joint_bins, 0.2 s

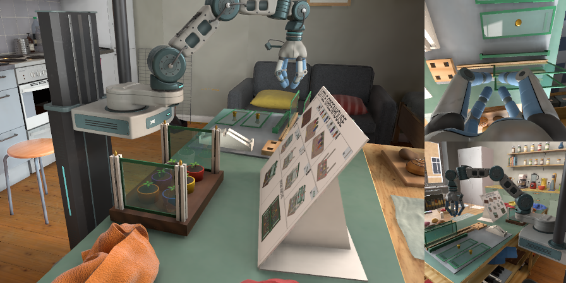R joints -2 -39 39 60 0 81 0, 585 326 997, 0 0 -100, 74 67 0, 26, tips 0 -23 157, 23 0 157, 0 22 158, -22 0 158. Torso joints 578. Base. Camera 795 -989 1234, -35 87 -35, 93 38 1

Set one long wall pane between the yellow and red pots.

105 150 151 97 118 136 130 42 128 128 128 128 128 128 128 128 128 128 128 128 128 128 128 128
